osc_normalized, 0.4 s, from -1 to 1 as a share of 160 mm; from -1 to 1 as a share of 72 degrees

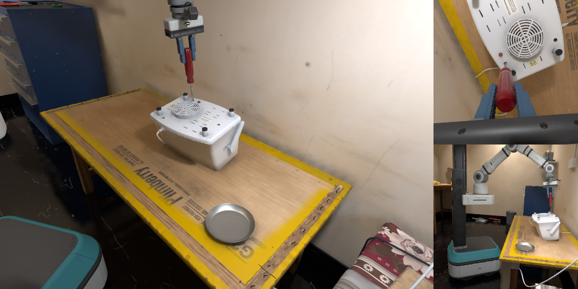R 554 -428 328, 13 -6 -99, -69 71 -13, 25. Base. Camera -262 -711 528, 83 18 -52, 23 -97 4

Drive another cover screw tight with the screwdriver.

[-0.006, -0.006, -0.005, -0.083, 0.045, 0.684, 1.00, 0.000, 0.000, 0.000]
